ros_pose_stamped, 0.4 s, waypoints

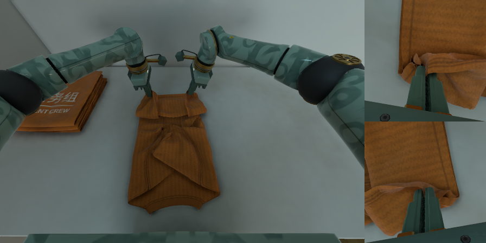R 632 -37 70, 5 27 -96, 100 7 7, 3. L 625 136 67, 6 -10 -99, -100 0 -6, 3. Base. Head 0 54. Camera 183 0 480, 58 0 -81, 0 -100 0
right_pose: {position: {x: 0.6322, y: -0.0369, z: 0.0705}, orientation: {x: -0.671, y: -0.728, z: -0.117, w: 0.075}}
right_gripper: {position: 0.0029}
left_pose: {position: {x: 0.6248, y: 0.1358, z: 0.0665}, orientation: {x: 0.703, y: -0.709, z: 0.056, w: 0.013}}
left_gripper: {position: 0.0029}
base: {forward: 0.0000, left: 0.0000, turn_left: 0.000}
head: {pan: -0.002, tilt: 0.951}

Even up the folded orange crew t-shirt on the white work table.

right_pose: {position: {x: 0.6504, y: -0.0209, z: 0.0531}, orientation: {x: -0.665, y: -0.727, z: -0.159, w: 0.071}}
right_gripper: {position: 0.0051}
left_pose: {position: {x: 0.6412, y: 0.1205, z: 0.0498}, orientation: {x: 0.697, y: -0.709, z: 0.109, w: 0.015}}
left_gripper: {position: 0.0047}
head: {pan: -0.001, tilt: 0.950}
